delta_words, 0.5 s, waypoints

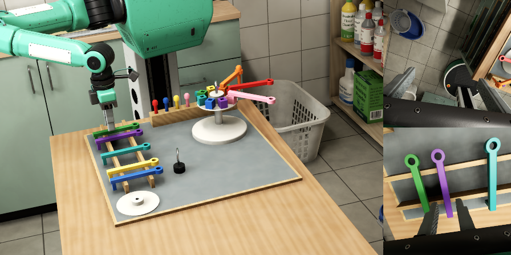R -318 839 1679, 0 100 -2, 30 -2 -96, 30. L 371 555 1896, 0 100 0, -90 0 -44, 110. Base. Camera 1794, -4 46 89, 100 9 0

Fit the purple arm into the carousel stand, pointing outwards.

R right 3 down 41 away 1 ccw 1 close 3 L right 0 tipaway 0 B500500500
